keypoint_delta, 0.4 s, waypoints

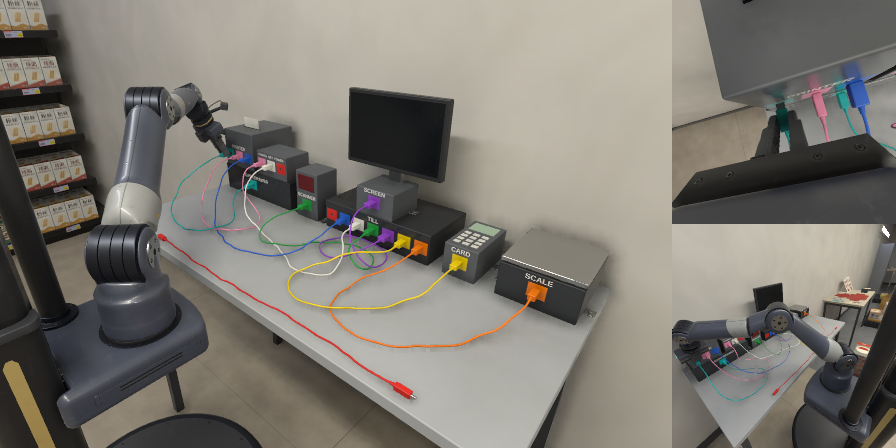R -391 405 1413, 31 88 35, 74 0 -67, 15. Base. Camera 551, 0 44 90, 100 0 0

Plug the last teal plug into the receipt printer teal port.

R512498512512500492490500512 B500500500
